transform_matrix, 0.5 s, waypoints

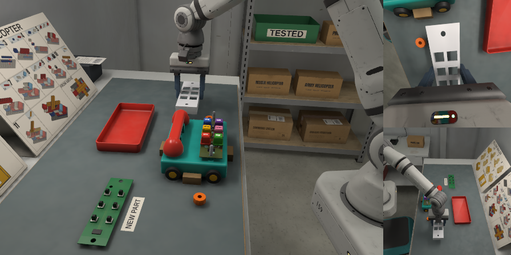R 459 -386 69, -1 1 -100, 98 -20 -1, 60. Camera 547 510 464, -9 -86 -49, -100 10 2
matrix: 0.199 0.980 -0.009 0.459 0.980 -0.199 0.007 -0.386 0.005 -0.011 -1.000 0.069; gripper: 0.060

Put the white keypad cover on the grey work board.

matrix: 0.199 0.980 -0.006 0.459 0.980 -0.199 0.003 -0.385 0.001 -0.007 -1.000 0.028; gripper: 0.054
